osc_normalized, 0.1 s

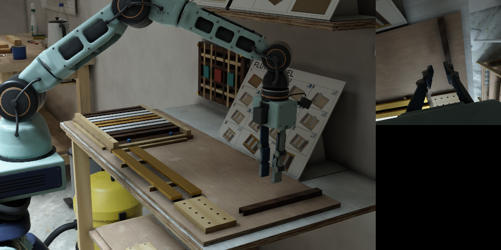R 530 -365 948, 0 1 -100, 4 -100 -1, 34. Base. Camera -220 -1288 1418, 47 83 -29, 87 -49 0

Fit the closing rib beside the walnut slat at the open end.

[-0.003, -0.060, -0.023, 0.002, -0.002, -0.015, 0.51, 0.000, 0.000, 0.000]
